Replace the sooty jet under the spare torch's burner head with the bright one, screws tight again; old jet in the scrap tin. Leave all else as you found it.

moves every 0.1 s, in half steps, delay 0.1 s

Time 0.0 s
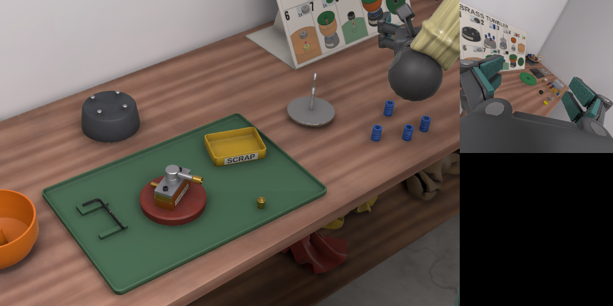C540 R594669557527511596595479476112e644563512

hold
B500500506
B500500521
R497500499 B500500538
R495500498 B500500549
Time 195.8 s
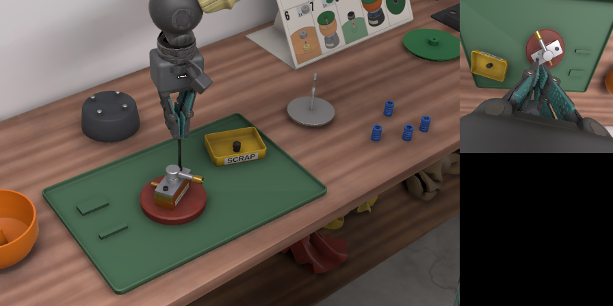C540 R481697511499600500401499483004e591595534

R512504496502618499500e493446438
R511504495502616499500e491446430
R508504494500602500500e491456435
R505504493502578499500e490468445
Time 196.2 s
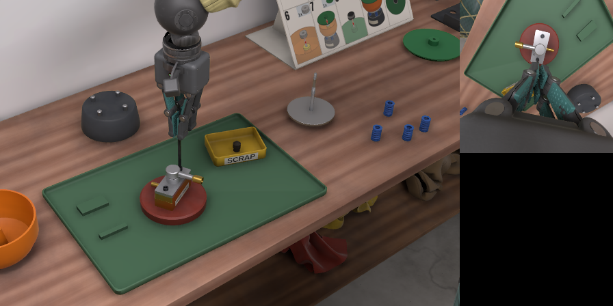C540 R483697511499600501423499564004e590584521

R503500496502548499500
R499492498
R498490501500490500500
R497492504500462500500
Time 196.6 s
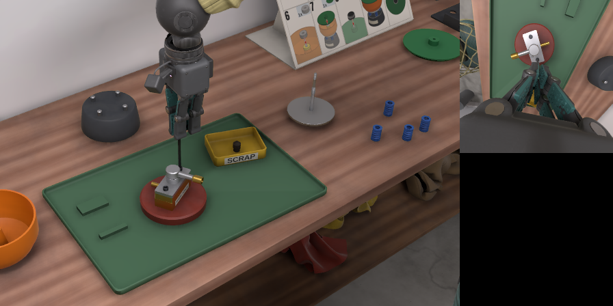C540 R484696510500600501444499583004e589581517

R496498505500432500500e508528550
R491500505500404500500
R489500505500388500500e508552568
R488500504500384500500e507558566
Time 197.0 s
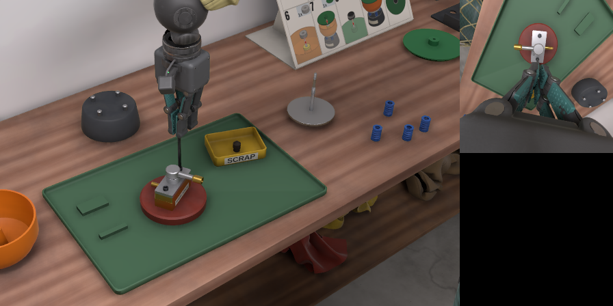C540 R482696511500600501408499538004e591589529

R488500499500386500500e502554557
R489500497500388500500e500550547
R490500494500388500500e500550543
R492500493500388500500e497548538
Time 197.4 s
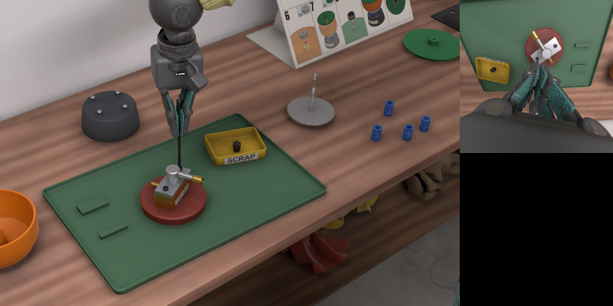C540 R480696511499600501411499454004e591601540

R492500493500390500500e495546534
R495500489500390500500e496546531
R496500488500390500500e497544529
R501500488500390500500e498542526
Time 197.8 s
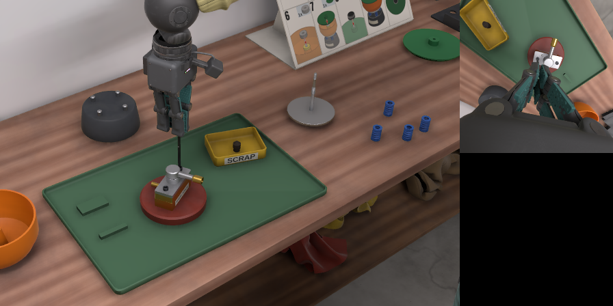C540 R479696509499600500474500403004e590611547

R503500487500390500500e496540522
R503500489500392500500e498538521
R504500491500392500500e498534519
R507500492500394500500e498536519
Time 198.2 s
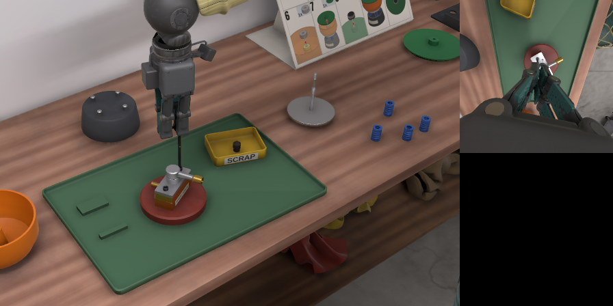C540 R479696507499600499554500416004e590619552

R507500492500394500500e500534518
R509500495500396500500e502532517
R510500497500396500500e502532517
R511500499500394500500e504530516
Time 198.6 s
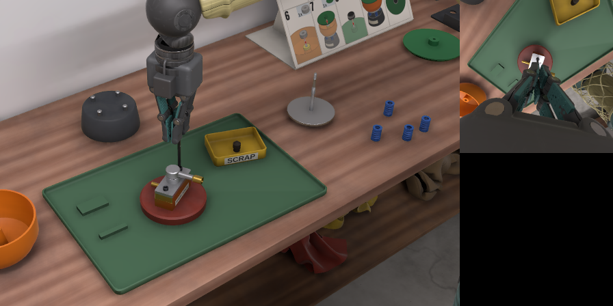C540 R481696506500600499598500480004e590626556

R512502501500392500500e504530516
R510500502500394500500e506528515
R509500504500394500500e505526513
R507500505500400500500e505526513
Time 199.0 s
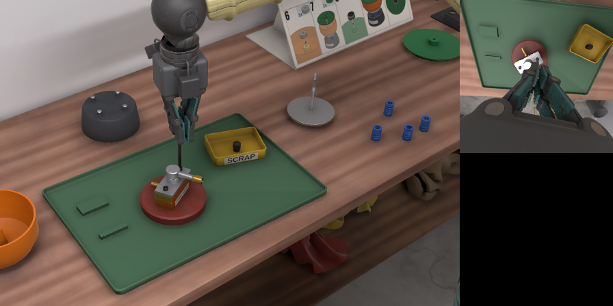C540 R483696506501600500582500557004e591632559

R505500506500418500500e503522510
R503502505500442500500e501516506
R501504502500472500500
R501506497500492500500
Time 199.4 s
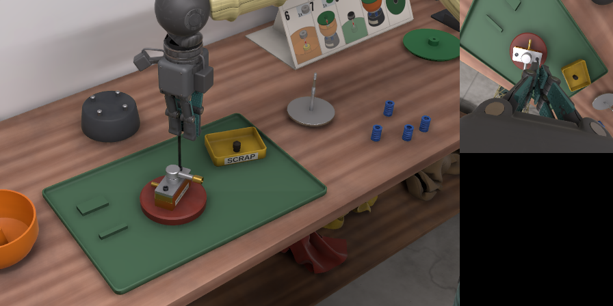C540 R484696508501600500541500591004e592636561

R501508497
R500508500
R500506500500500500500
hold
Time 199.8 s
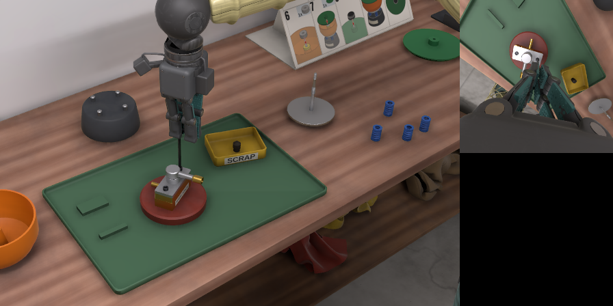C540 R484697507501600500540500592004e592636561

hold
R498504496500524500500
R495504496500552500500e495492494
R495504494500576500500
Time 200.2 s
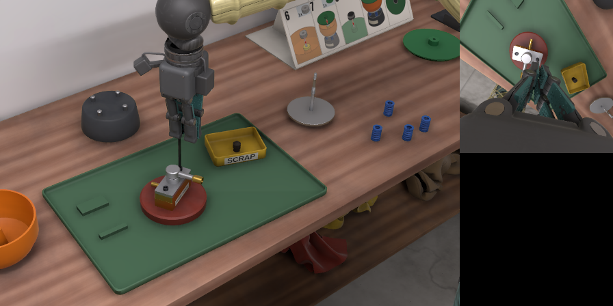C540 R484697507500600500551500586004e592635560

R492504493500594500500e495480489
R490504494500604500500e494478488
R488504495500606500500e493476486
R487504497500606500500e494474485
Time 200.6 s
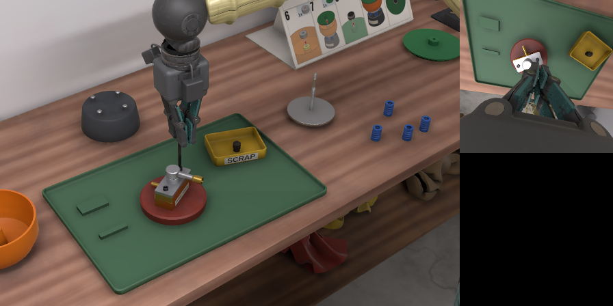C540 R483697506501600499594500533004e590630557

R488504499500608500500e496470484
R489504501500608500500e496470484
R490504503500608500500e499470485
R490504507500608500500e498468483
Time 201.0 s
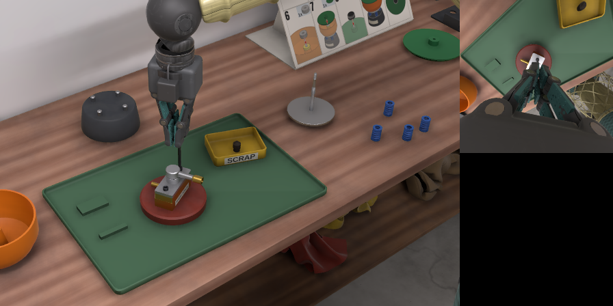C540 R480697506500600499589499455004e589624554

R493504508500608500500e501468484
R493504508500608500500e500466482
R496504509500606500500e501464479
R497504511500608500500e502464479
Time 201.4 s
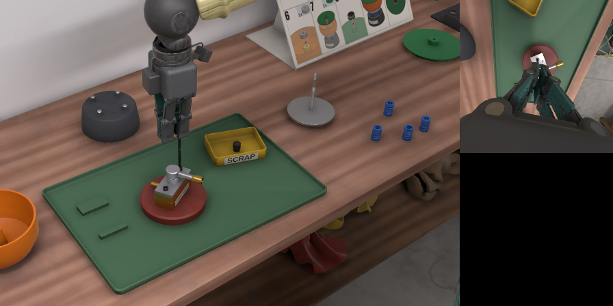C540 R479697508499600499530499404004e590616550

R500504509500608500500e502462479
R501504511500610500500e503458476
R505504509500612500500e503456471
R506504508502612499500e504456469
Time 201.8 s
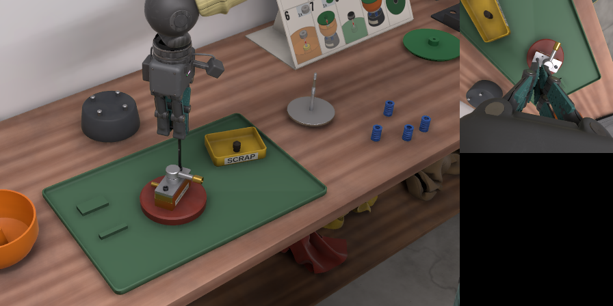C540 R479697510499600499451499413004e590607545

R507504505502612499500e502454465
R509506504500612500500e501452463
R510506502500612500500e500450457
R511506499500612500500e500448453
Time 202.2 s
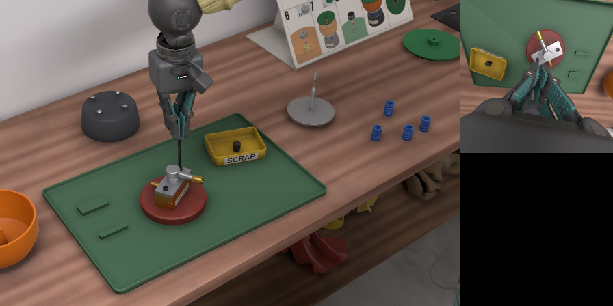C540 R481697511499600500402499479004e591597537

R510506497500612500500e497448445
R511506495502614499500e493448438
R508506494502608499500e490454437
R506506495502586499500e490462446
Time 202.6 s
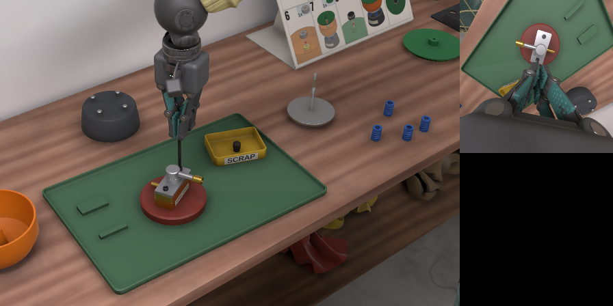C540 R483697511499600501420499559004e590586525

R503502496500558500500
R501496497500528500500
R500490500500498500500
R496490502500468500500
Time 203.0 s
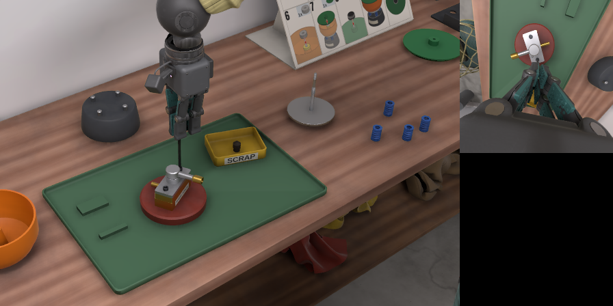C540 R484697510500600501445499583004e590583520

R496494505500440500500e506526538
R492500506500412500500e506542555
R489500505500394500500e507550562
R490500503500388500500e503552559
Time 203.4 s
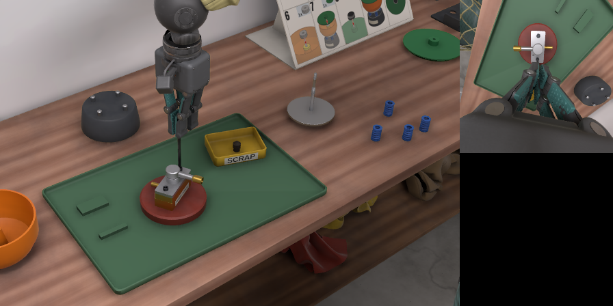C540 R483696511500600501410500544004e591590530

R491500500501388502500e502552553
R489500497500388500500e500550547
R489500497500390500500e496550540
R488500495500390500500e497548538
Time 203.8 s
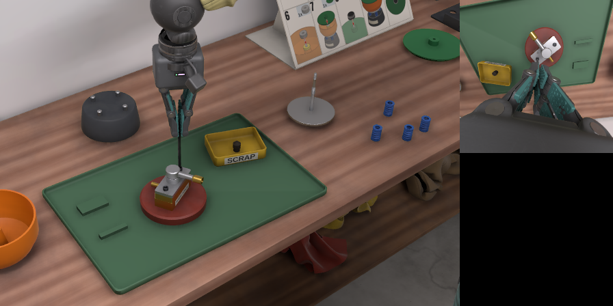C540 R480696511499600501408499462004e591601541

R491500491500390500500e495548534
R495500489500390500500e495544530
R497502490500388500500e496544527
R499500489500390500500e497542524
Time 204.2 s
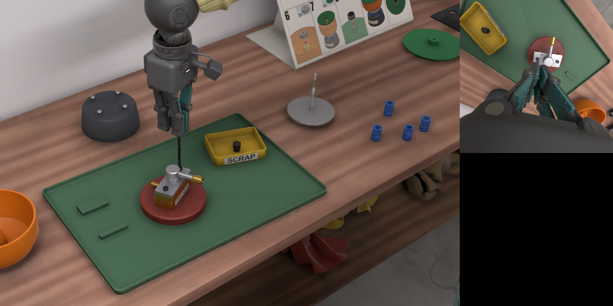C540 R479696509499600500466499406004e590611547

R501500488500394500500e498538521
R501500488500394500500e497536520
R503500489500394500500e498536519
R506500490500394500500e500534518
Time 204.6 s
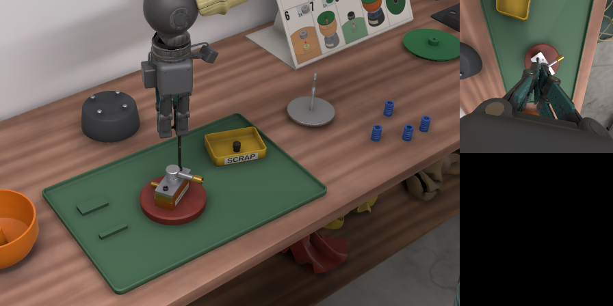C540 R479696507500600499545500411004e590620552

R508500494500394500500e500534518
R508500494500394500500e502530517
R509502495500394500500e502532517
R510500497500396500500e504530516
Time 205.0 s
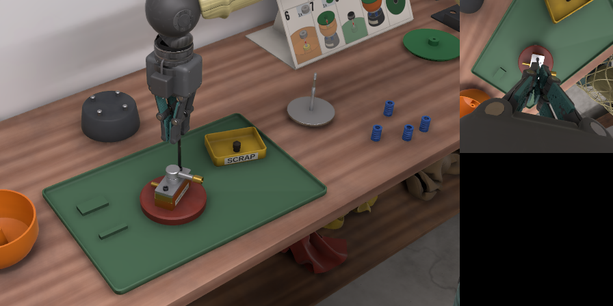C540 R481696506500600499596500471004e590627556

R512500501500396500500e506530517
R512500501500394500500e506528515
R509500504500396500500e505526513
R507500505500398500500e505526513
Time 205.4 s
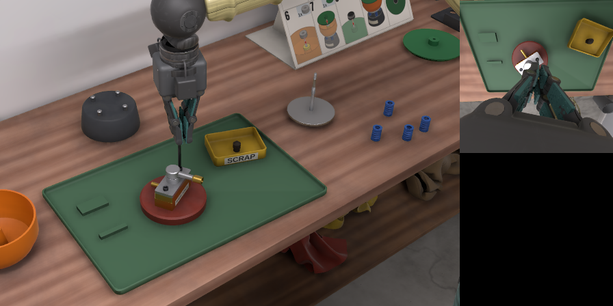C540 R483696506501600500588500548004e591633559

R507500505500410500500e504524512
R505500504500428500500e502520508
R502502504500454500500
R501506502500480500500
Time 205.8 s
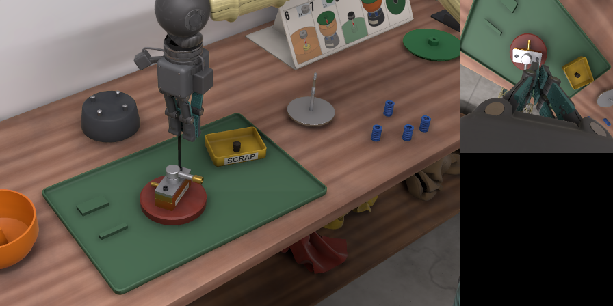C540 R484696507501600500544500590004e592637561

R500508500
R501510497
R500508500
R500504500
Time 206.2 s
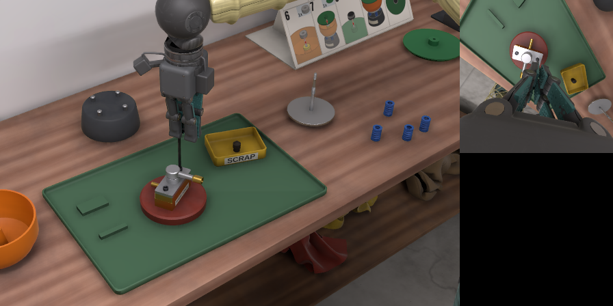C540 R484697507500600500540500592004e592638561

hold
hold
R498504496502524499500
R495504496502552499500e495490494
R495504494500576500500
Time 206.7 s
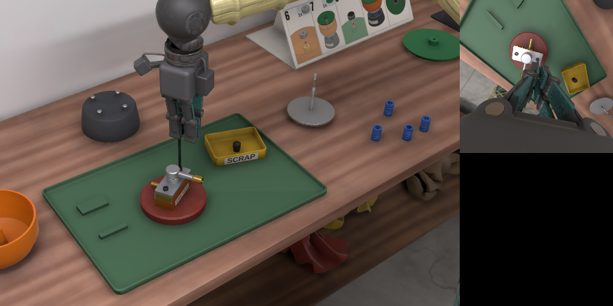C540 R484697507501600500551500586004e591636560

R492504493500594500500e495484491
R490504494500602500500e494480488
R489504497500606500500e495474487
R488504499500608500500e495472487
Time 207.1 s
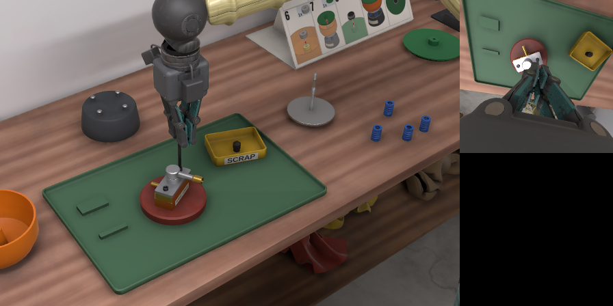C540 R483697506501600499594499534004e590631558

R488504499500608500500e497472486
R489504501500610500500e496470484
R488504504500610500500e498468483
R489504505500608500500e498468483
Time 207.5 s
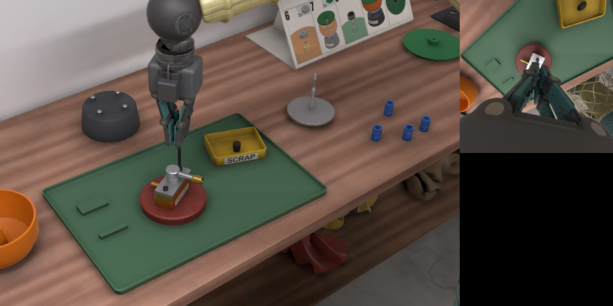C540 R480698506500600499589499454004e590625554

R492504506500608500500e498468483
R493504508500608500500e501466484
R496504509500608500500e502466483
R498504510502608499500e502466481
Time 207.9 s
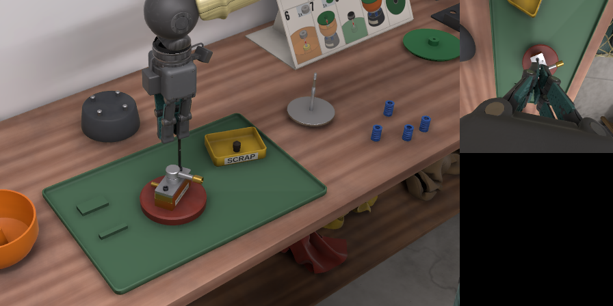C540 R479698508499600499529499404004e590617551

R500504509502608499500e502464479
R501504511500608500500e503460476
R505504509500606500500e505458475
R506504508500608500500e504456473
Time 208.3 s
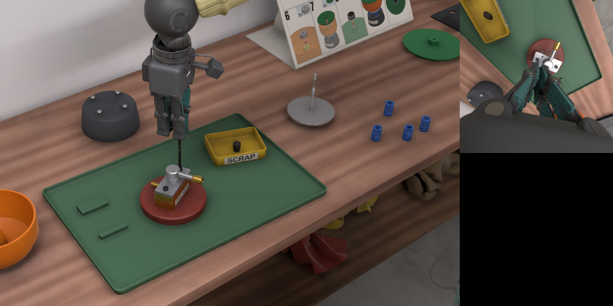C540 R479698510499600500450499413004e590609546

R507506505500610500500e504454469
R509506504500606500500e501456466
R508506503500586500500e501462470
R504504500502562499500
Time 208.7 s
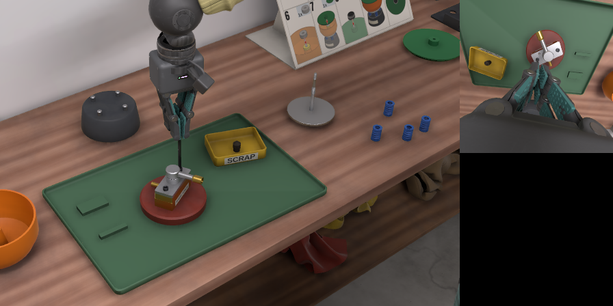C540 R481698511499600500403499474004e591600540

R502496499502532499500
R500490500500506500500e504498498
R497490499500476500500e505512513
R495494498500448500500e500524522
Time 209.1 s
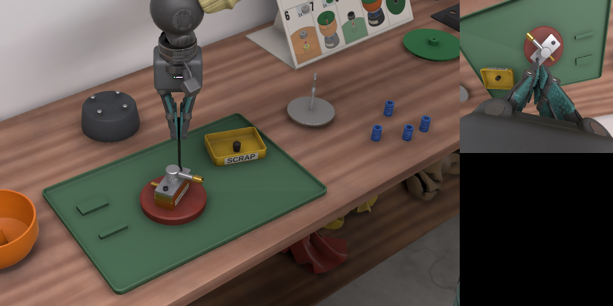C540 R481697511500600501400500491004e591599538

R492498497500420500500
R490502494500400500500e497546533
R490500494501392502500e495550534
R492500493500392500500e495546530
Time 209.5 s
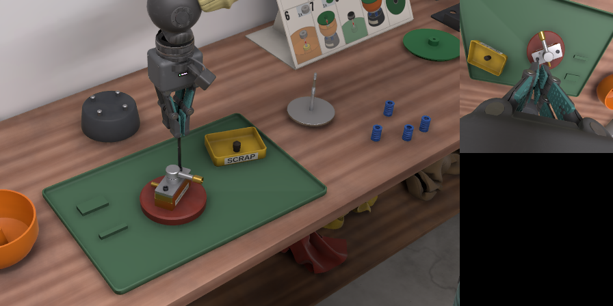C540 R479696510499600501426500433004e591607545

R495500491500394500500e495542525
R498502487500394500500e496540522
R500500487500392500500e496540522
R501498488500392500500e498538521
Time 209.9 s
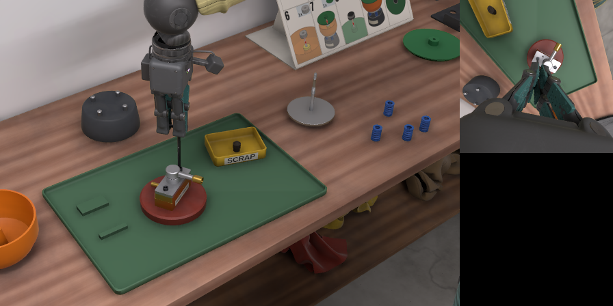C540 R479696509499600500497500400004e590616550

R503500489500394500500e498536519
R506500490500394500500e498534517
R507500492500394500500e499532516
R508500494500394500500e501530515
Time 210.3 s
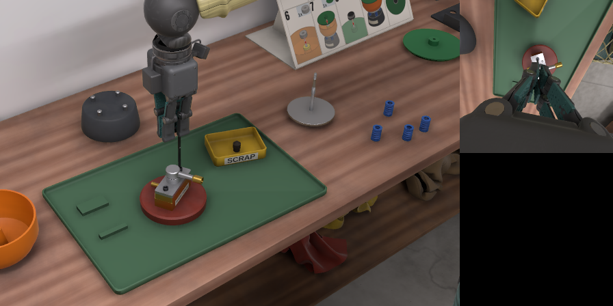C540 R479696506500600499571500429004e590624554

R509500495500394500500e502532517
R510500497500394500500e504530516
R511502499500394500500e504532516
R512500501500392500500e503530514
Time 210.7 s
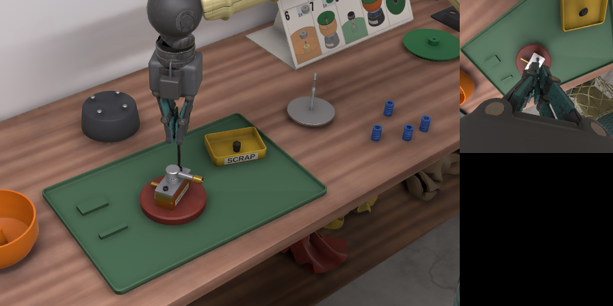C540 R481696506500600499600500502004e590631558

R511500503500394500500e505526513
R509500504500396500500e505528513
R507500505500404500500e504526512
R505500504500420500500e505518509
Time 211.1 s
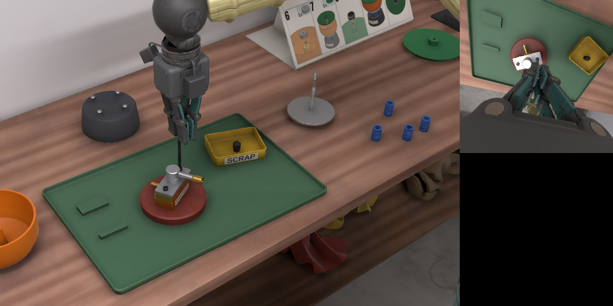C540 R484696507501600500569500572004e591636560

R502502504500444500500
R501504502500472500500
R500506500
R500508500
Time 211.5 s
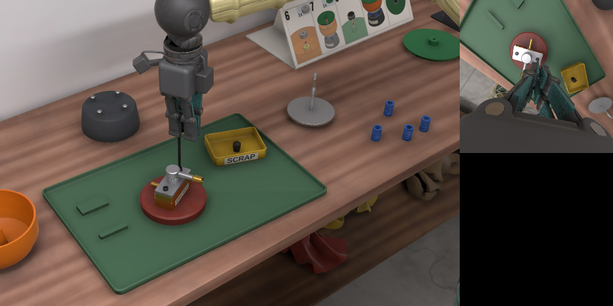C540 R484697507501600500540500592004e592638561

R500508500
R500506500
hold
hold
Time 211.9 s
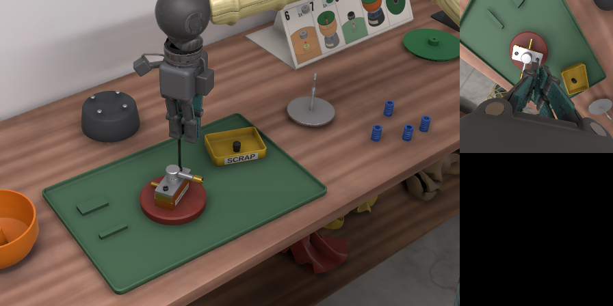C540 R484698507501600500540500591004e592638561

R498504496502524499500e497502499
R497504495502550499500
R495504494500574500500
R492504493500594500500e497480490
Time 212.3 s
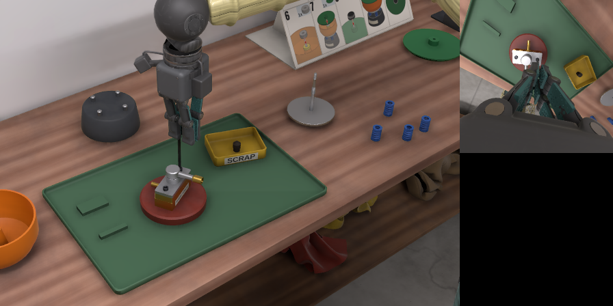C540 R484698507501600500568500573004e591636560

R490504494500604500500e495482489
R488504495500606500500e496476488
R489504497500606500500e496474488
R488504499500608500500e498474487
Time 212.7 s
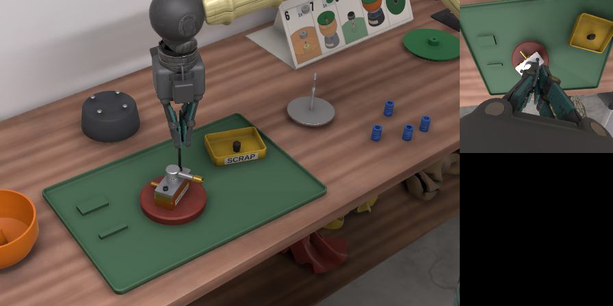C540 R482698506501600499600499504004e590631557

R489504501500608500500e497472486
R488504504500608500500e499470485
R491504505501608502500e499470485
R492504506500608500500e502470486
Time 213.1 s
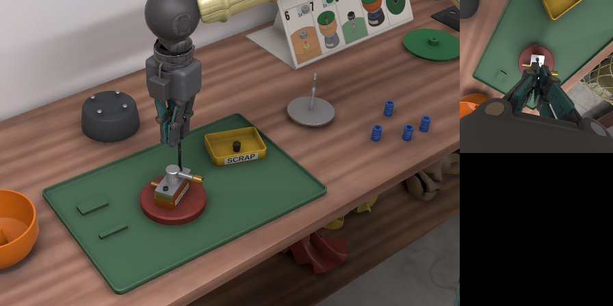C540 R479698506500600499571500430004e589624554

R494504510500608500500e502468486
R496506509500608500500e501466484
R498506510500608500500e502464481
R498506510500608500500e503464480
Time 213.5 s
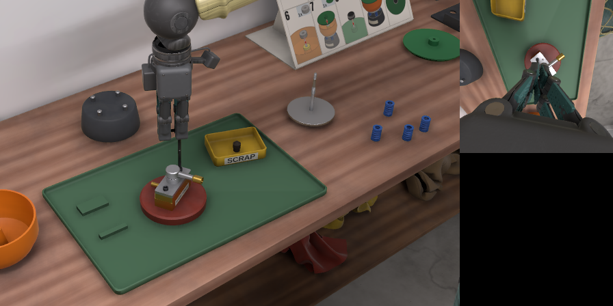C540 R479698508499600499499499400004e590617550

R501506511500608500500e502464479
R505506509500608500500e504460478
R506506508500608500500e505458475
R507506505500606500500e503456471
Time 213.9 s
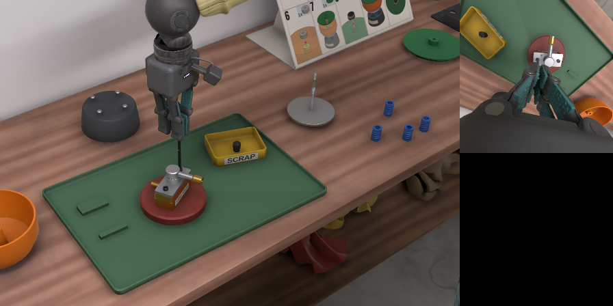C540 R480698511499600500426499432004e591608545

R508506503500604500500e502458470
R507506501500586500500
R505504502500562500500e501474479
R503498501500534500500
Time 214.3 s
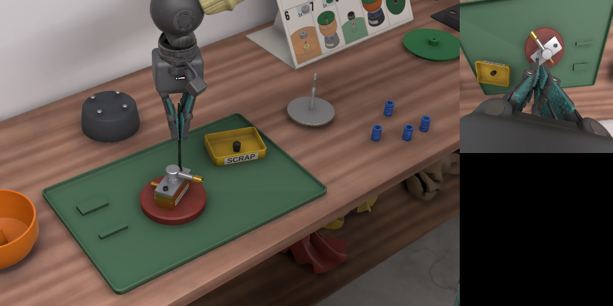C540 R481698511499600501401499489004e591600540

R500490500500508500500
R497490499500480500500
R495494498501452502500e499520516
R492500497501424502500
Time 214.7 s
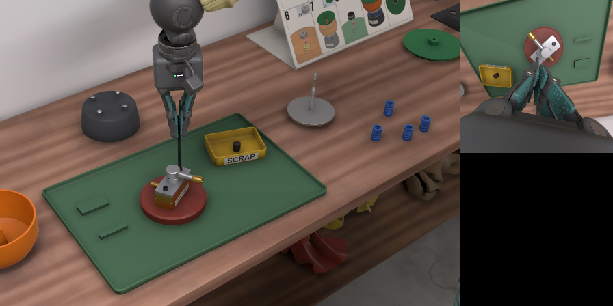C540 R481696511499600501403499476004e592601541

R491500496500404500500e496544531
R492500493500396500500e494548532
R494500492500394500500e494546528
R495500489500394500500e494542523
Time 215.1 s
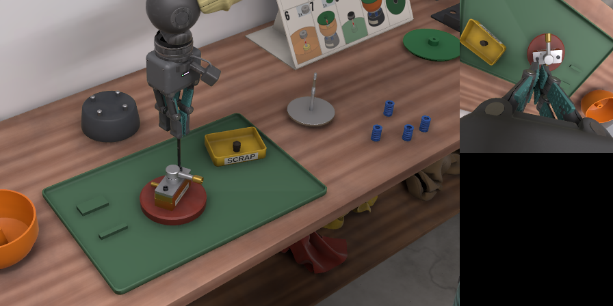C540 R479696510499600500446499416004e591611547

R496500488500394500500e493540522
R499500489501392502500e495538521
R501500488501394502500e497536520
R503500489500394500500e496538518
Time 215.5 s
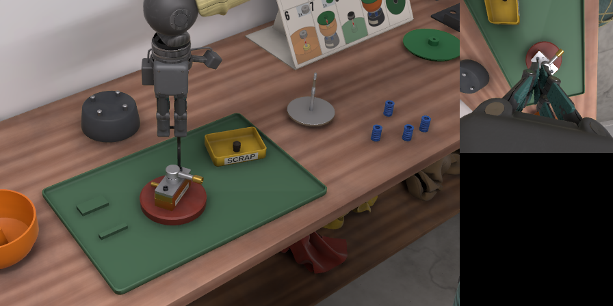C540 R479696508499600499523500403004e590619552

R503500489500394500500e497534515
R506500490500394500500e498532514
R510500493500392500500e501530515
R512498496500392500500e501530515
